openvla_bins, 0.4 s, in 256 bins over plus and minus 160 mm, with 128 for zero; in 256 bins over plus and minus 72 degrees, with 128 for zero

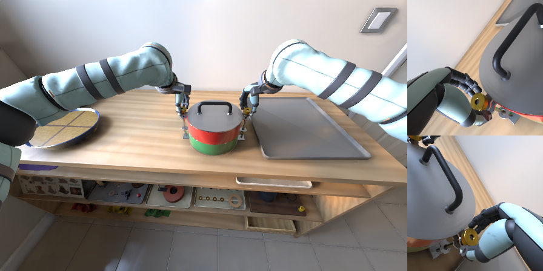R 154 -89 489, 3 73 69, -30 -65 70, 31, tips 12 18 104, 20 62 105, 5 61 105. L -76 -94 504, 1 73 68, -24 67 -71, 32, tips 13 -17 105, 20 -61 105, 5 -62 105. Base. Head 4 29. Camera 415, -2 -73 -69

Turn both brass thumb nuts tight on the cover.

128 128 128 126 68 71 99 128 128 128 128 128 128 128 128 128 128 128 129 127 68 72 102 128 128 128 128 128 128 128 128 128 128 128 128 128 128
